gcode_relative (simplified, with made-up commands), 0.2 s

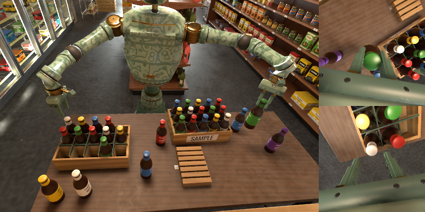R 555 -391 261, 0 -1 -100, 99 10 0, 52. L 428 618 338, 33 -21 -92, -53 -85 1, 30. Base. Camera 1156 114 898, -75 -3 -66, -9 99 6

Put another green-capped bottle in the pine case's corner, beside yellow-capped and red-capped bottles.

T2 G91 G1 X3.8 Y-33.7 Z35.5 A0.1 B-0.2 C-2.8 S19.2
